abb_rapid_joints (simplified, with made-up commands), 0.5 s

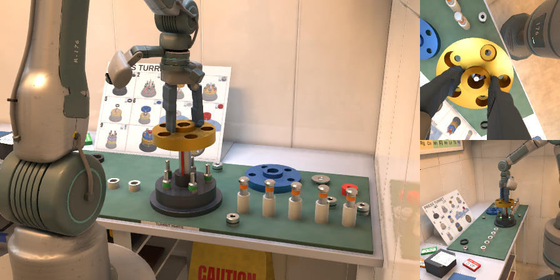R joints -9 10 114 3 59 -54, 454 81 210, -6 4 -100, -87 48 7, 53. Torso joints 44. Base. Camera -405 -563 556, 80 50 -34, 53 -85 -1
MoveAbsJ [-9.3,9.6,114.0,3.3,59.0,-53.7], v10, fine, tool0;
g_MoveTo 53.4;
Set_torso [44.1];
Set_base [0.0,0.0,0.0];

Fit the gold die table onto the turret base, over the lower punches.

MoveAbsJ [-9.4,10.2,115.0,3.1,57.2,-53.5], v30, fine, tool0;
g_MoveTo 43.5;
Set_base [0.1,0.0,0.0];
